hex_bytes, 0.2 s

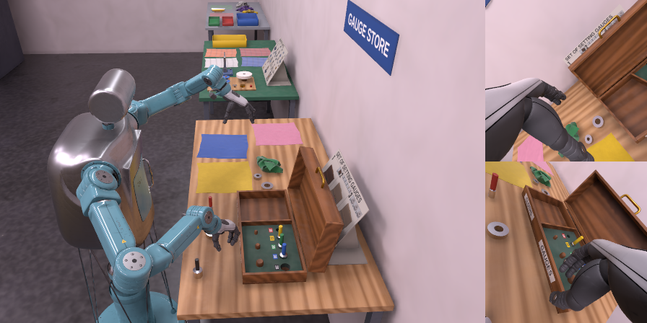R -59 1007 1040, 1 100 0, 76 0 65, 37, tips 15 21 124, 23 72 125, 6 73 126. L -13 760 1524, 0 100 0, -100 0 -7, 96, tips 15 12 123, 21 -106 124, 4 -106 125. Base. Camera 1143, 0 53 84, 100 0 0

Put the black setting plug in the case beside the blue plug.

8F363D80680F80575B9C8800800800800800800800800800800800800800800800000800800800800800800800800800800800800
